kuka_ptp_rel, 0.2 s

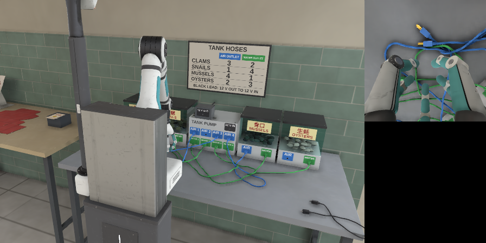R joints -15 15 128 0 37 44, 452 105 87, 0 0 -100, 88 -48 0, 52, tips 0 -34 147, 33 -11 147, 20 28 147, -20 28 147, -32 -10 147. Torso joints 619. Base. Camera -838 -469 751, 88 32 -34, 35 -94 2

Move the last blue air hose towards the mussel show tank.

PTP_REL {A1 -0.35, A2 0.28, A3 -0.22, A4 -0.08, A5 0.00, A6 3.95}
GRIP(52.2)
